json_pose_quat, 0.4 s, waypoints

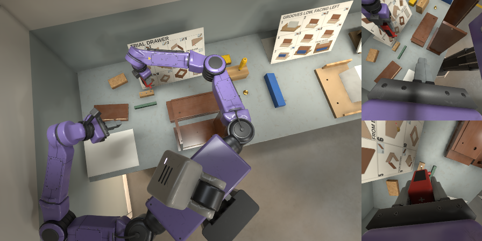R 597 -181 1038, -1 -1 -100, -100 4 1, 46. L 431 70 1231, -12 -62 -78, -98 22 -2, 0. Base. Camera 118 2 2008, 18 -16 -97, -69 -72 -1
{"right": {"position": [0.597, -0.181, 1.038], "rotation": [0.004, 0.692, -0.722, 0.000], "gripper": 0.046}, "left": {"position": [0.431, 0.070, 1.231], "rotation": [0.254, 0.586, -0.738, 0.218], "gripper": 0.000}, "base": [0.000, 0.000, 0.000]}

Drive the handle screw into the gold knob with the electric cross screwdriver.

{"right": {"position": [0.597, -0.181, 1.030], "gripper": 0.036}, "left": {"position": [0.432, 0.069, 1.230]}}
